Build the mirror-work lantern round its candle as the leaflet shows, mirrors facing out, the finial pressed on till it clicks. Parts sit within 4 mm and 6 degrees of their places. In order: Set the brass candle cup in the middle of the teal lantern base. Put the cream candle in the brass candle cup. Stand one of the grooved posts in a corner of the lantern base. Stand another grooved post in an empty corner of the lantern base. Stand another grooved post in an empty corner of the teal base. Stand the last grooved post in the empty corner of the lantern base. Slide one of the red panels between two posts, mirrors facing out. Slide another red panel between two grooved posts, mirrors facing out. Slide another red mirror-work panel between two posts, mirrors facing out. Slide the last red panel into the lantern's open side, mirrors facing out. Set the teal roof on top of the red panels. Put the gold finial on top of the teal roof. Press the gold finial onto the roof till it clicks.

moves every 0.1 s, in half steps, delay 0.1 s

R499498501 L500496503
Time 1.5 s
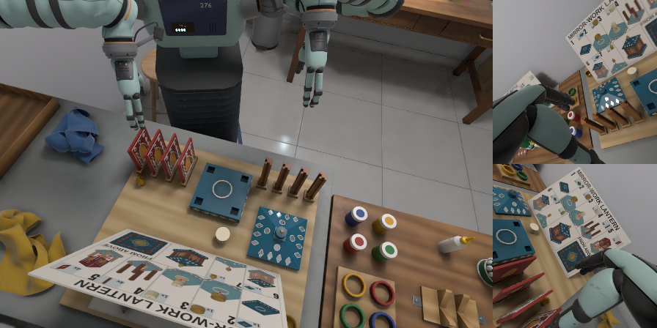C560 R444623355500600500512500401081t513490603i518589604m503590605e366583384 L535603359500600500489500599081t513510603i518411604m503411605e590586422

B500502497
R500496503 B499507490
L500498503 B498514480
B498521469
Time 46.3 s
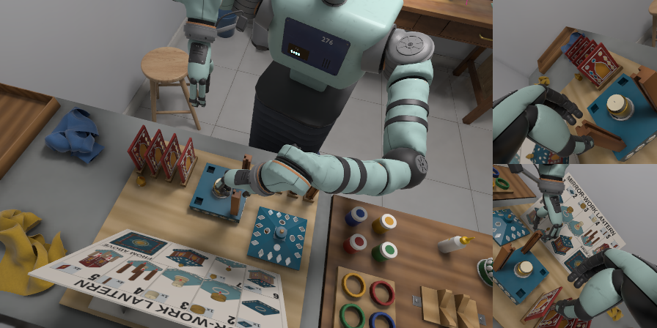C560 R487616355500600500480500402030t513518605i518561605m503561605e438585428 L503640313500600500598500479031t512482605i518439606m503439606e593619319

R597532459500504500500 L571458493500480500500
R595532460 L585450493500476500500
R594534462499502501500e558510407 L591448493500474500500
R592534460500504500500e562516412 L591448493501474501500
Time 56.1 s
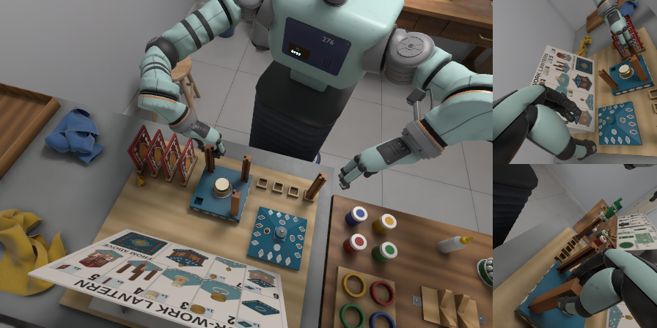C560 R483649344500600500596500472023t512522605i518557606m503558605e446631415 L557610307500600500594500533039t512486605i518435606m503435606e645595327

hold
Rt500499499
hold
Ri500500499
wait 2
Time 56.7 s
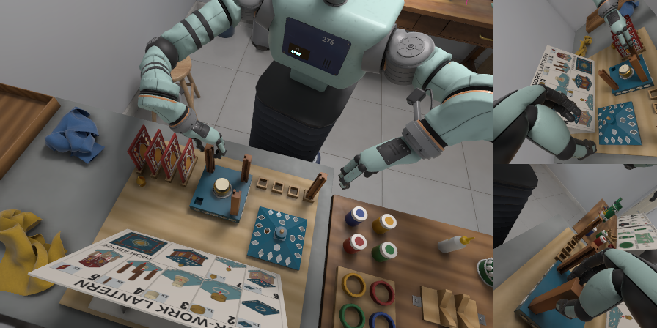C560 R483649344500600500596500472027t512520604i518559605m503559605e446631415 L557610307500600500594500533039t512486605i518435606m503435606e645595327

hold
R500486503
R501470501
R504448501e499472484
R510432502e500462480
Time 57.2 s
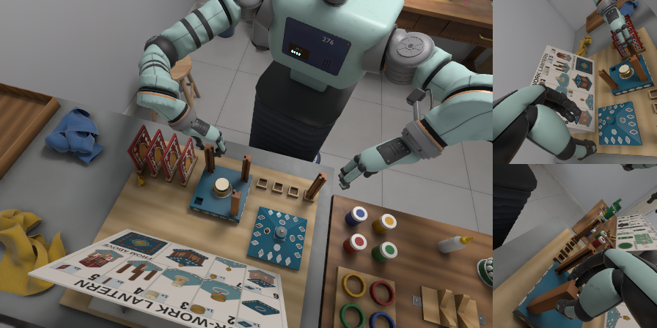C560 R483645344500600500596500472027t512520604i518559605m503559605e445627413 L557610307500600500594500533039t512486605i518435606m503435606e645595327

R531438495500498500500e507462470
R555456488t500498500i500501500m500501500e517474463
R578478483e529492458 L501498501
R595494480m500501500e540504452
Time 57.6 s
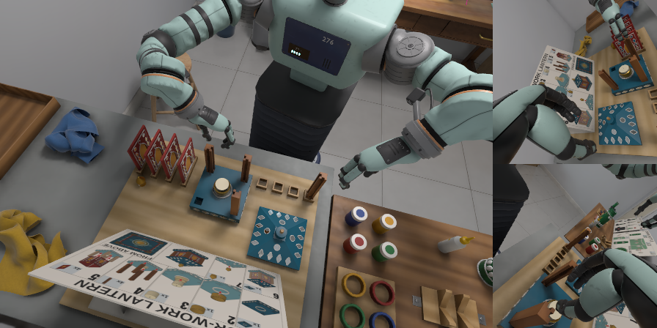C560 R492633342499600500596501472028t512519604i518560605m503560605e449621406 L557610307500600500594500533039t512486605i518435606m503435606e645595327

R599502479e546508450
R599502479e549508450
R601502480
R601502480
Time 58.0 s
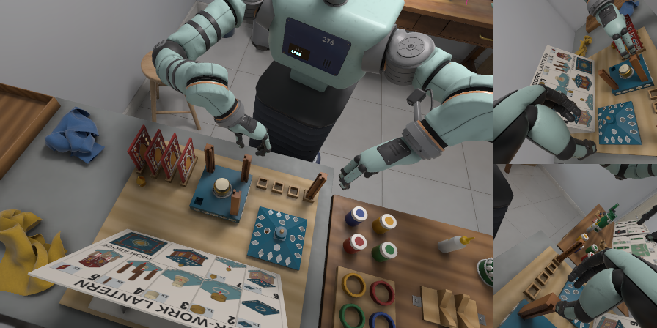C560 R514634337499600501596501473030t512518604i518560605m503560605e460622395 L557610307500600500594500533039t512486605i518435606m503435606e645595327

R599502479
R601504477
R599506479
R596508479
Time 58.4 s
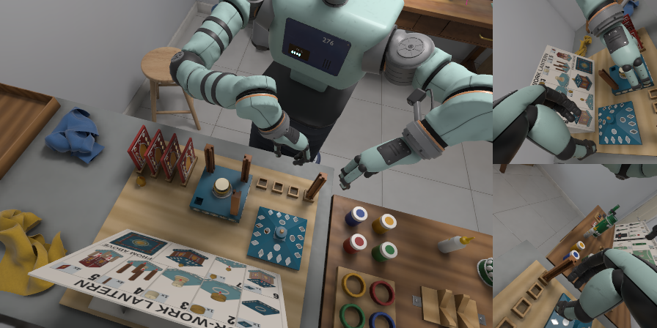C560 R537635332499600501596501473030t512518604i518560605m503560605e474621385 L557610307500600500594500533039t512486605i518435606m503435606e645595327

R588514481e573510471
R572522485
R545524492499500499500
R520520497
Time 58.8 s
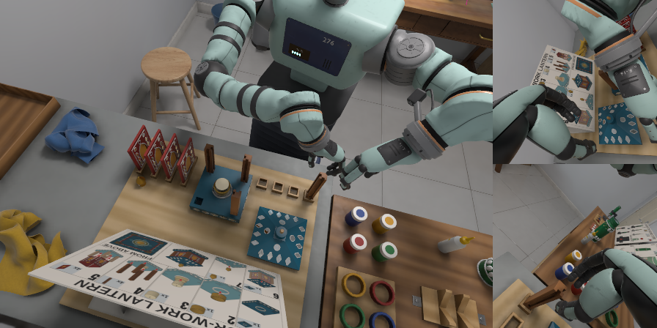C560 R555640328499600501596501473030t512518604i518560605m503560605e487622381 L557610307500600500594500533039t512486605i518435606m503435606e645595327

R504512501
R500502503
hold
hold
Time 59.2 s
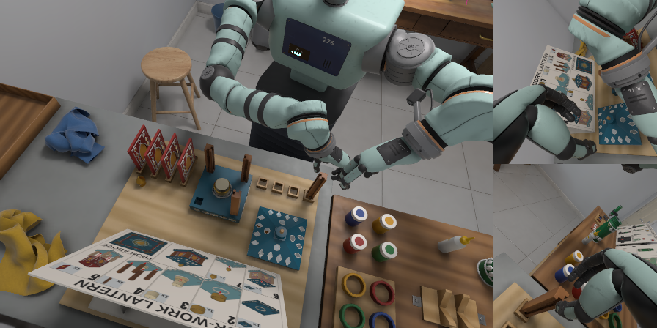C560 R557642327500600500596500473030t512518604i518560605m503560605e487624381 L557610307500600500594500533039t512486605i518435606m503435606e645595327

R500506503
R499516504t500503500i500498500m500497500
R497524503t500505500i500496500m500495500
R497532503
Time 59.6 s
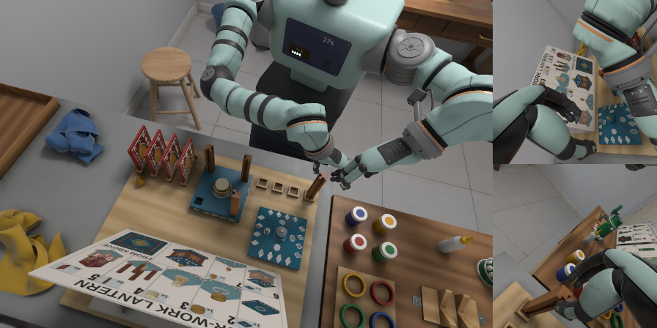C560 R557646327500600500596500473026t512520604i518559605m503558605e487626382 L557610307500600500594500533039t512486605i518435606m503435606e645595327

R499528504t500504500i500496500m500495500
R499520504t500504500i500496500m500495500
R500508503i500496500m500495500
Rt500503500i500496500m500495500
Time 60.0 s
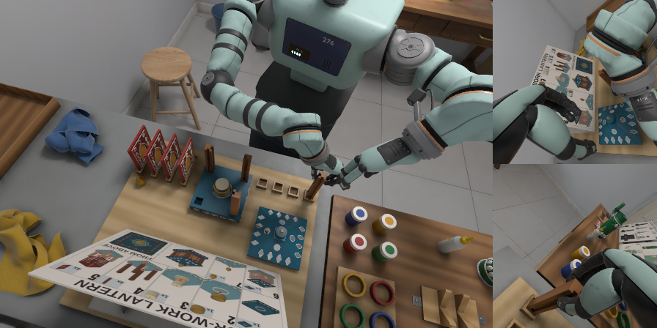C560 R556651327500600500596500473017t512524604i518554605m503553605e487629383 L557610307500600500594500533039t512486605i518435606m503435606e645595327

Rt501500500i500501500m500499500
Rt500502500i499500500
Rt500503499
Rt500504499i500498500m500498499
R499496504
R499484504
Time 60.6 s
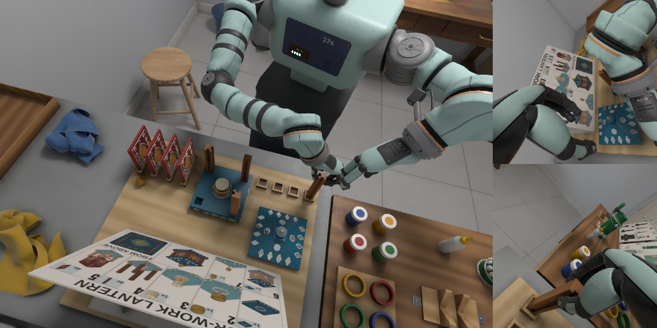C560 R556651327500600500596500473016t513524604i518554605m503552606e487629383 L557610307500600500594500533039t512486605i518435606m503435606e645595327

R500470503
R500456503500502500500
R500444503500508500500
R499432501500524500500
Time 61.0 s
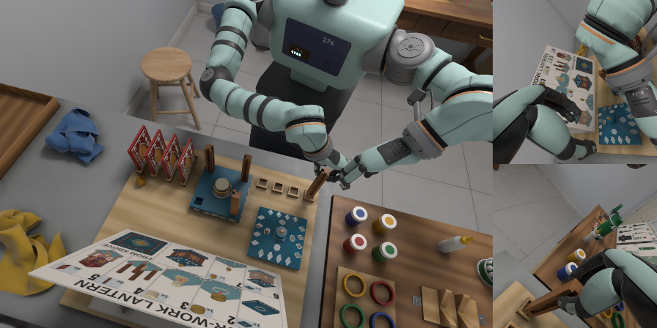C560 R557642327500600500595500470016t513524604i518554606m503552606e487624381 L557610307500600500594500533039t512486605i518435606m503435606e645595327

R497424503500542500500
R493418504500552500500
R486414503499558499500e482434498
R473422501499562499500e479436504
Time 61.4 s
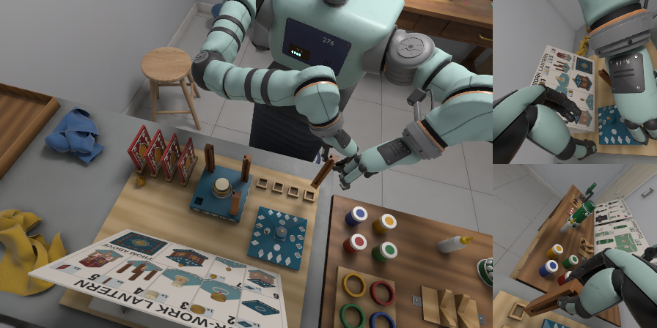C560 R555625327500600500577500437016t513524604i518554606m503552606e482610380 L557610307500600500594500533039t512486605i518435606m503435606e645595327

R460434499500562500500
R445448498500562500500
R429462496500562500500
R417472495500562500500
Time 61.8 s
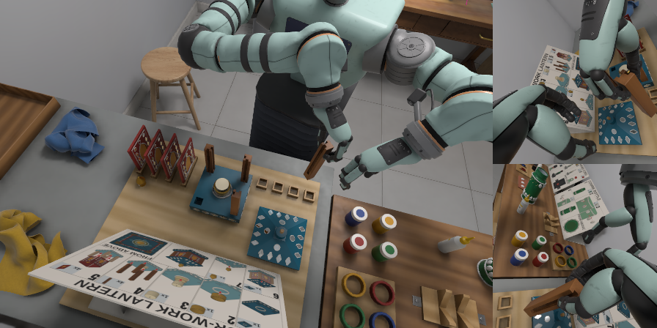C560 R543614326500600500539500408016t513524604i518554606m503552606e474596384 L557610307500600500594500533039t512486605i518435606m503435606e645595327

R408480494500562500500
R402486494500562500500
R401488493501562501500
R401488493501562501500e476474524
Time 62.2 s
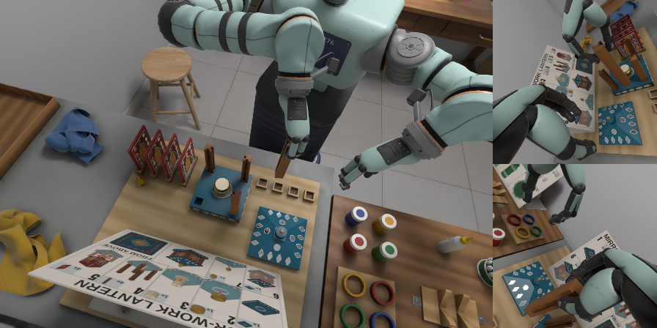C560 R522611323501600500492500400016t513524604i518554606m503552606e466587391 L557610307500600500594500533039t512486605i518435606m503435606e645595327

R401488493500562500500
R401488493501562501500
R401488493501562501500
R404490493500564503500
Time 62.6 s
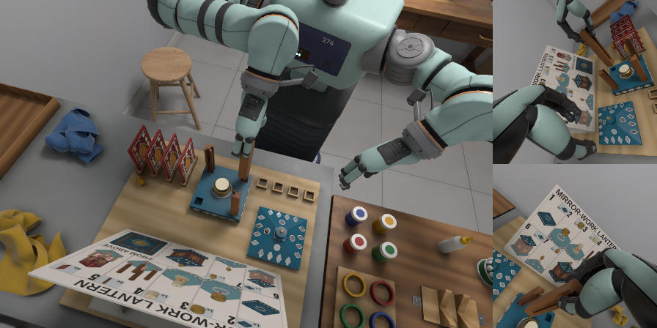C560 R500609321501600500447501415016t513524604i518554606m503552606e462580396 L557610307500600500594500533039t512486605i518435606m503435606e645595327

R410496493500562503500
R419508495500562500500
R432522496500562500500
R448538498500562503500
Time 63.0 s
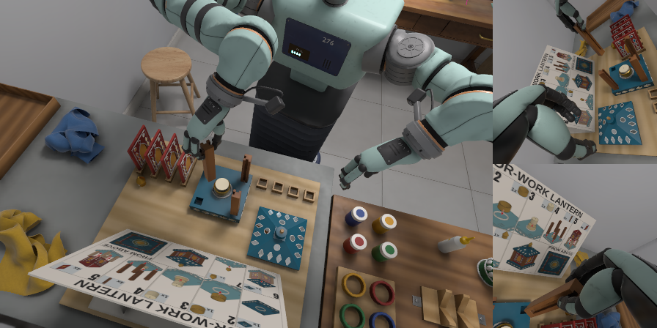C560 R482611319501600500413501450016t513524604i518554606m503552606e464576396 L557610307500600500594500533039t512486605i518435606m503435606e645595327

R462556501501562501500
R479572501501562501500
R490582501499562501500
R496584501499558501500
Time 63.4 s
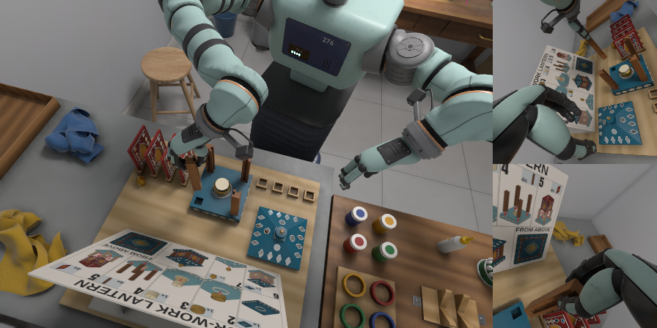C560 R476627318500600500400500496016t513524604i518554606m503552606e472579390 L557610307500600500594500533039t512486605i518435606m503435606e645595327

R499578504500550500500
R501556504500536500500
R500532503500522500500
R499514504500510500500
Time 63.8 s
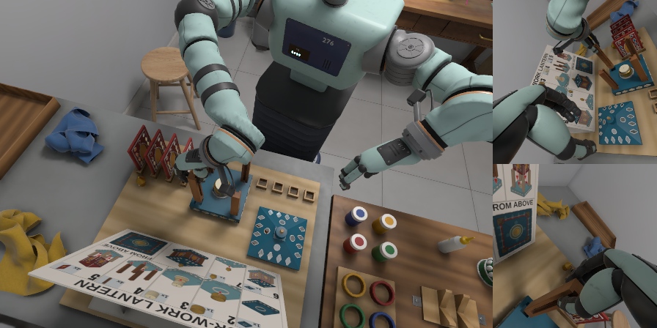C560 R475640318500600500403500526016t513524604i518554606m503552606e478585384 L557610307500600500594500533039t512486605i518435606m503435606e645595327

hold
R500496506499500501500
hold
R500496503
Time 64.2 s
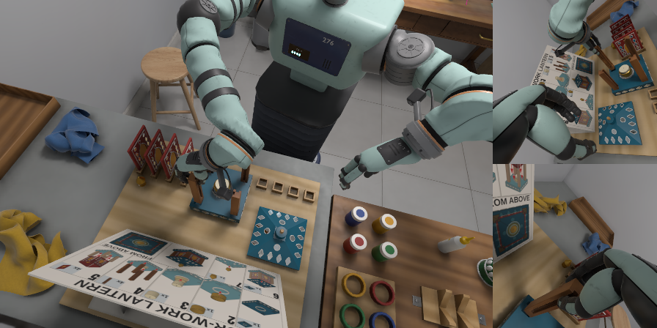C560 R475641318500600500404500527016t513524604i518554606m503552606e478585384 L557610307500600500594500533039t512486605i518435606m503435606e645595327

hold
R499498504500498500500
R499498504500496500500
R500500506499492501500
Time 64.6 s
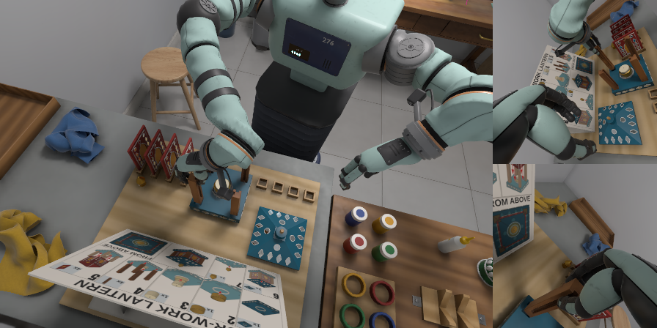C560 R475641318500600500403500525016t513524604i518554606m503552606e478585384 L557610307500600500594500533039t512486605i518435606m503435606e645595327

R500500506497490500500e494496503
R499500504497492500500
hold
R500498506500498500500
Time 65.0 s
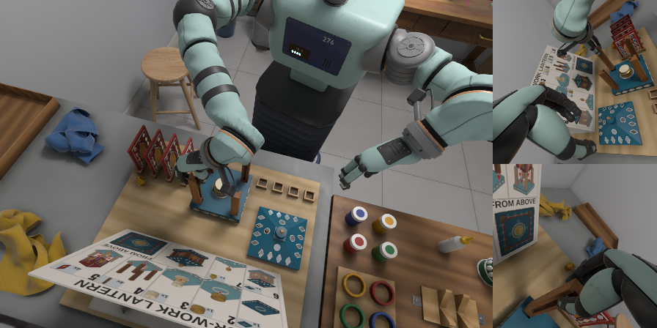C560 R475642319499600498402499520016t513524604i518554606m503552606e476584385 L557610307500600500594500533039t512486605i518435606m503435606e645595327

hold
R500496503
hold
R500498503
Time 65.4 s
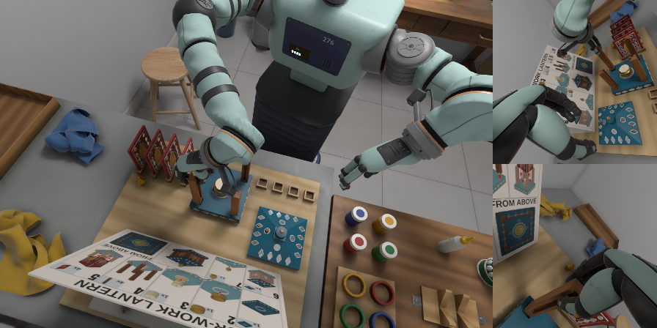C560 R475642319499600499402499519016t513524604i518554606m503552606e476584385 L557610307500600500594500533039t512486605i518435606m503435606e645595327

R500500503
R499504504
R499508504
R499508504
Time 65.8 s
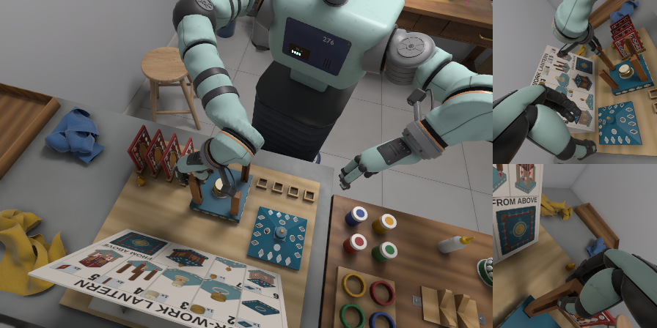C560 R475643319499600499402499519016t513524604i518554606m503552606e476585385 L557610307500600500594500533039t512486605i518435606m503435606e645595327

R500510503
R500510503
R499510504
R500510506
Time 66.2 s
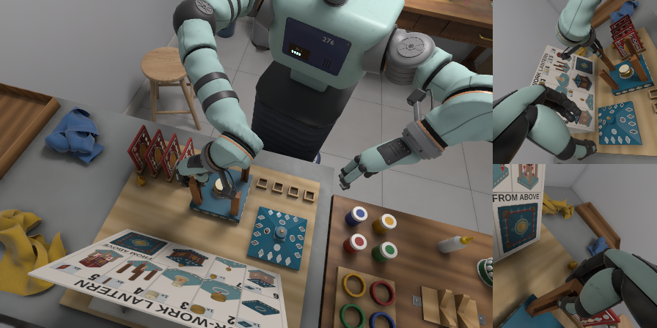C560 R475646319499600499402499519016t513524604i518554606m503552606e476587385 L557610307500600500594500533039t512486605i518435606m503435606e645595327

R500510506
R500508503
R500504503
hold
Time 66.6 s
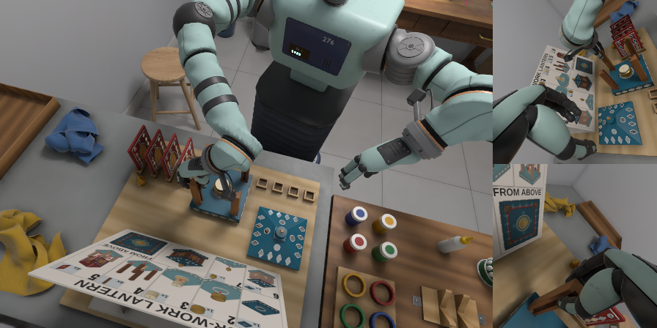C560 R475649319499600499402499519016t513524604i518554606m503552605e476588385 L557610307500600500594500533039t512486605i518435606m503435606e645595327

hold
Rt501502500
Rt500501500i500499500m500499500
Rt500499500i500501500m500501500
Rt500499500i500502500m500502500
Rt500498500i500503500m500503500
Rt500497500i500503500m500503500
Rt500496500i500504500m500506500
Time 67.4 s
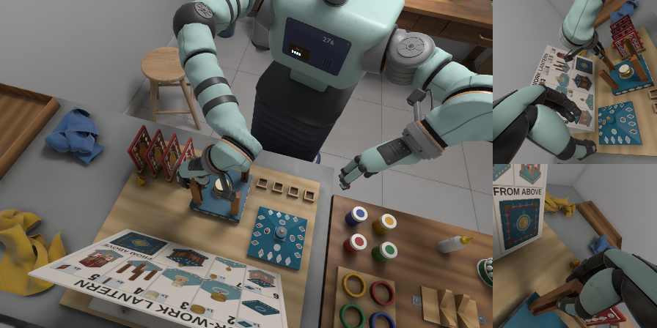C560 R475649319499600499402499519021t513522605i518556606m503555606e476588385 L557610307500600500594500533039t512486605i518435606m503435606e645595327

Rt500498500m500504500
hold
hold
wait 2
R499486504
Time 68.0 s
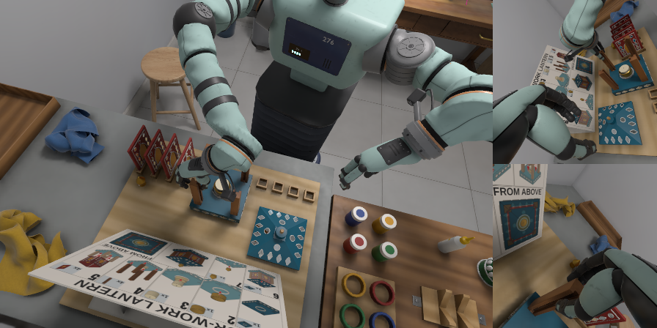C560 R475649319499600499402499519027t513520605i518559606m503559606e476588385 L557610307500600500594500533039t512486605i518435606m503435606e645595327

R499472504
R499456504
R497446508
R483456522
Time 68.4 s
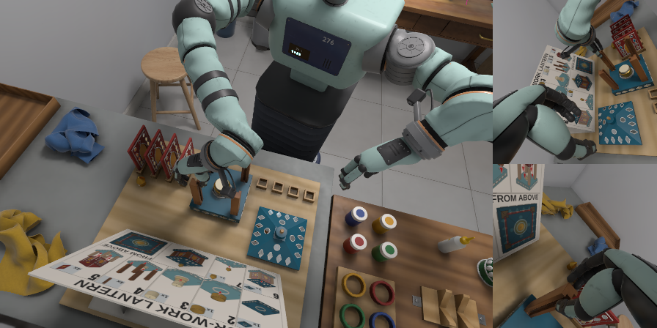C560 R475642319499600498402499519027t512520605i518559606m503559606e476583386 L557610307500600500594500533039t512486605i518435606m503435606e645595327

R466476539501502501500t500503500i500496500m500497500
R450488554501504501500t500504499i500497499m500498499e463462536
R437494567501506501500t500503500i500497500m500497500e454462547 Le496508496
R434496573501506501500t500503500i500498500m500499500e453468552
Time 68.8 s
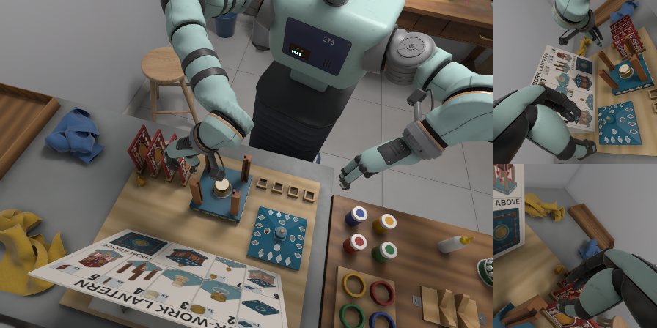C560 R466637328498600499402498521022t513522604i518556605m503557605e466574395 L557609307500600500594500533039t512486605i518435606m503435606e645595327

R432500574503506500500t500502500i500499500e455474552
R431502573503506500500t500500501
R435510571503504500500t500499500
R444526560503504500500i500501500
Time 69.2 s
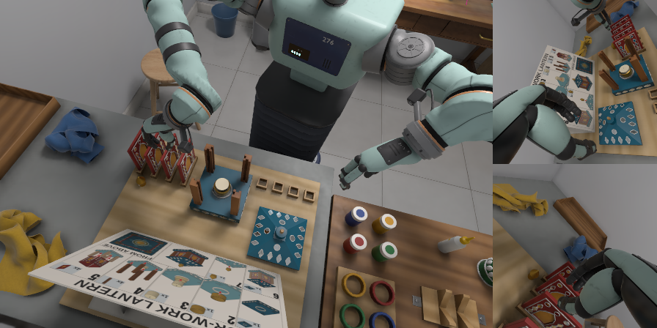C560 R451638344497600500403498525019t513523605i518555605m503556605e455570408 L557610307500600500594500533039t512486605i518435606m503435606e645595327

R458538543501504501500
R477536525
R491524511
R499510504
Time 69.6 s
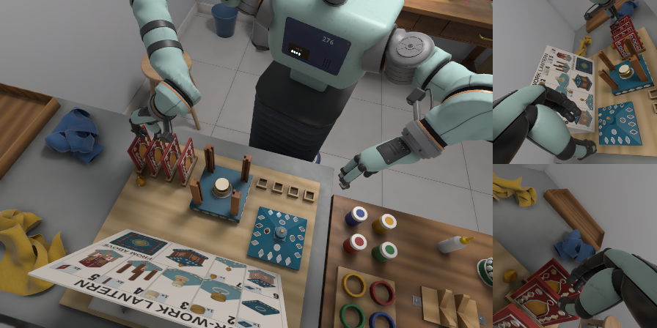C560 R444646351497600500404497527020t513523604i518556605m503556605e451573412 L557610307500600500594500533039t512486605i518435606m503435606e645595327

hold
hold
hold
R501506501
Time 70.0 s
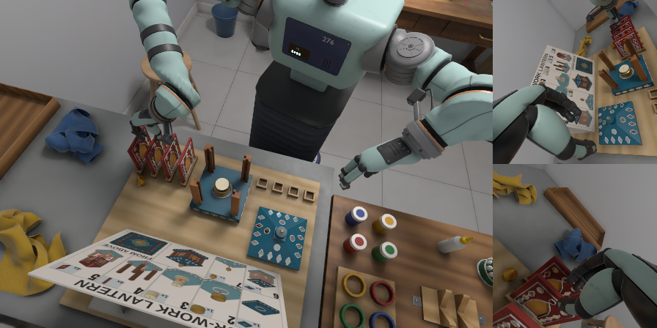C560 R444647352497600501404497527021t513523604i518556605m503556605e451574412 L557610307500600500594500533039t512486605i518435606m503435606e645595327

R501516501t500503500i500498500m500497500
R500526503t500505500i500496500m500495500
R500532503t500505500i500496500m500495500
R500528503t500505500i500495500m500494500
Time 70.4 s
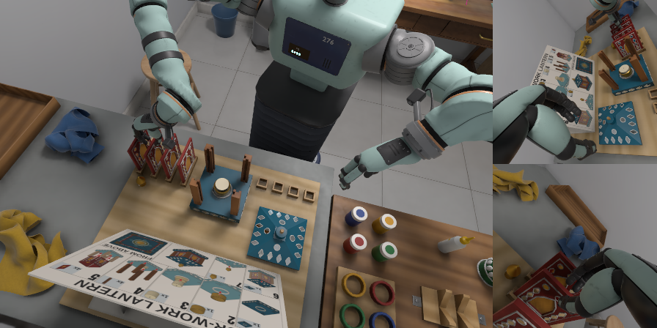C560 R444653351497600501404497527013t513527604i518553605m503552605e450577410 L557610307500600500594500533039t512486605i518435606m503435606e645595327

R500518503500500500500t500504500i500495500m500494500
R500508503t500504500i500495500m500494500
Rt500504500i500495500m500494500
R500498503t500501500i500495500m500499500
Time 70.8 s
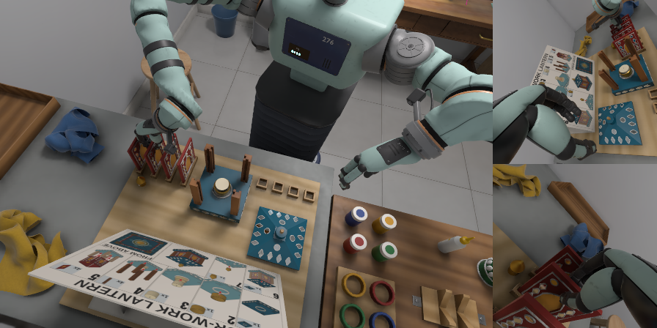C560 R444656351497600501404497527004t513530605i518547605m503546606e450578409 L557610307500600500594500533039t512486605i518435606m503435606e645595327

Rt500500499i500495500
Rt500505498i500498499m501497498
Ri500500499
R500496503t500505499m500497499
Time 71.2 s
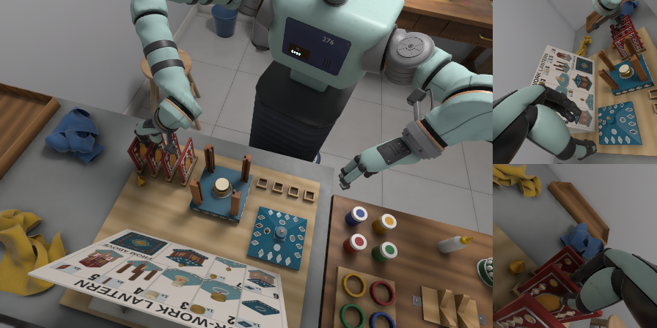C560 R444656351497600501404497527003t513530604i518546606m504545606e450578409 L557610307500600500594500533039t512486605i518435606m503435606e645595327

R500484503i499499499
R501468501
R503454503500496500500
R501440504500490500500
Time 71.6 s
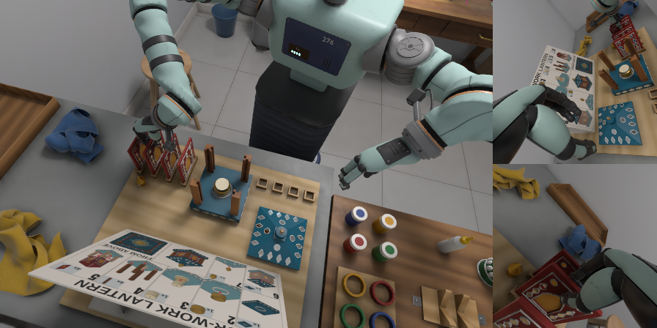C560 R444650351497600501403497525003t513530605i517546605m503545606e450575411 L557610307500600500594500533039t512486605i518435606m503435606e645595327

R500424503500478500500
R500412503500464500500
R503402503500452500500
R507394502500446500500
